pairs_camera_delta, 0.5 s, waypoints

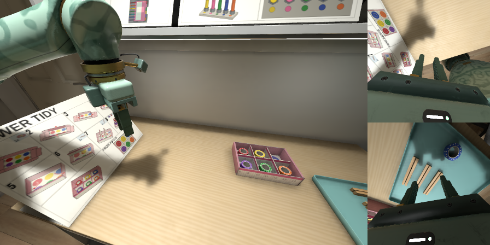R 652 211 313, 0 83 56, 51 48 -72, 57. L -147 13 309, 1 83 56, 69 40 -60, 24. Base. Camera 1237, 0 -83 -55

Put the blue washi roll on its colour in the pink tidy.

R: position x=+71 y=+33 z=-24 rotation rx=-0.1 ry=+0.2 rz=-0.3 | base forward=+0 left=+0 turn_left=+0.0
